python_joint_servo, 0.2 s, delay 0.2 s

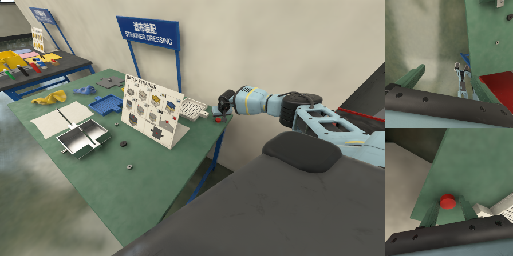R joints 89 55 -90 63 -104 55 -144, 594 -515 17, 28 -11 -95, 37 93 0, 48. L joints 1 128 26 104 125 -84 27, 422 387 376, 0 0 -100, 0 -100 0, 110. Torso joints 462. Base. Head -32 46. Camera 147 -42 581, 59 -36 -72, -52 -85 0
right.servo_j([1.545, 0.952, -1.563, 1.094, -1.813, 0.959, -2.521])
right.gripper.move(0.048)
left.servo_j([0.016, 2.232, 0.461, 1.818, 2.189, -1.474, 0.479])
left.gripper.move(0.110)
torso.move(0.462)
base.move(0.000, 0.000, 0.000)
head.move(-0.551, 0.800)

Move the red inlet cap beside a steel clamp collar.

right.gripper.move(0.034)
